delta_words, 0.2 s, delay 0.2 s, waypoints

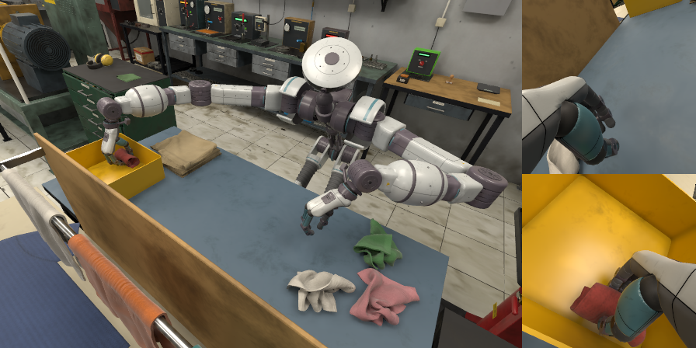R -623 783 1103, 28 89 36, -54 45 -71, 33, tips 21 31 153, 29 85 154, 6 85 154. L 229 720 645, 0 100 1, 95 0 31, 20, tips 21 -38 153, 30 -78 154, 6 -79 154. Base. Camera 825, 3 61 79, 100 -5 0

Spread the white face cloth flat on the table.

R left 3 near 1 tipnear 2 tipleft 1 open 6t500497500i500503500m500502500 L right 0 tipaway 0 open 1t500500500i500500500m500501500 B500500500
